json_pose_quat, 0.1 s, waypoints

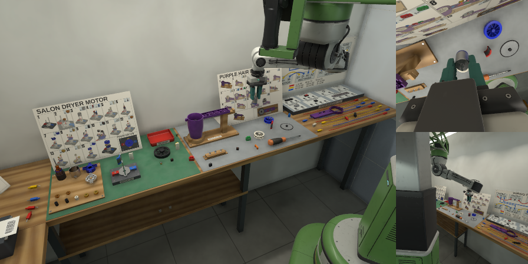R 610 -317 179, 0 0 -100, -74 -67 1, 26. Base. Camera 263 938 793, 41 -73 -55, -88 -48 -3
{"arm": {"position": [0.610, -0.317, 0.179], "rotation": [0.003, 0.915, -0.404, 0.000], "gripper": 0.026}, "base": [0.000, 0.000, 0.000]}

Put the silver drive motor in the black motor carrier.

{"arm": {"position": [0.643, -0.272, 0.192], "rotation": [0.000, 0.912, -0.410, -0.002], "gripper": 0.000}, "base": [0.000, 0.000, 0.001]}
